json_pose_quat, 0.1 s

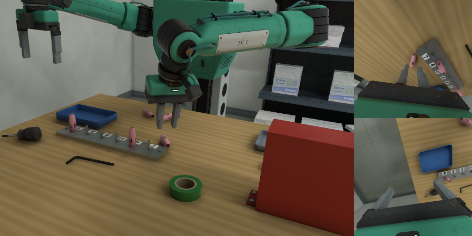R 690 -186 976, 0 0 -100, 0 100 0, 110. L 679 211 863, -22 -20 -96, 69 -72 0, 25. Camera 1299 543 1137, -84 -42 -35, -46 89 5
{"right": {"position": [0.690, -0.186, 0.976], "rotation": [0.001, 0.000, -1.000, 0.000], "gripper": 0.110}, "left": {"position": [0.679, 0.211, 0.863], "rotation": [0.054, 0.917, 0.369, -0.139], "gripper": 0.025}}

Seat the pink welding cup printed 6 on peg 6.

{"left": {"position": [0.679, 0.212, 0.859], "rotation": [0.054, 0.916, 0.373, -0.139]}}
